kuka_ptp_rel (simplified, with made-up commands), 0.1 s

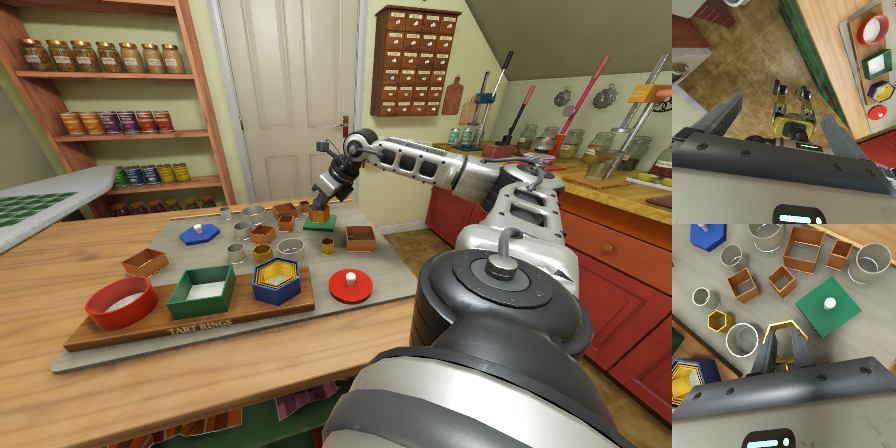R joints 86 102 -76 105 -89 65 3, 410 -524 126, 57 0 -82, 0 -100 0, 21. L joints 167 10 -147 58 -17 115 -156, 366 170 456, 0 0 -100, 0 -100 0, 110. Torso joints 462. Base. Head -59 30. Camera 86 -78 386, 44 -75 -49, -86 -51 0

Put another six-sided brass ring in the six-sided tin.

R: PTP_REL {A1 -0.10, A2 0.74, A3 0.28, A4 2.77, A5 1.41, A6 -0.21, A7 -1.97}
R: GRIP(23.4)
L: PTP_REL {A1 0.06, A2 0.05, A3 -0.01, A4 0.08, A5 0.00, A6 -0.02, A7 0.00}
